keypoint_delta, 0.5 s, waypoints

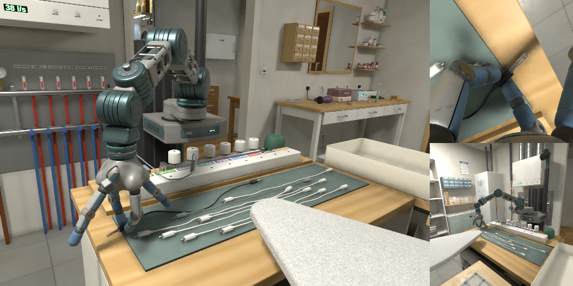R -189 362 575, 0 100 0, -72 0 70, 9, tips 0 -14 157, 112 0 148, 0 14 157, -116 0 145. Base. Camera 1180, 1 28 96, 100 -4 0

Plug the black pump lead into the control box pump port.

R507510526493499507507499497t500502499i500500500m500497499r500500500 B500500500
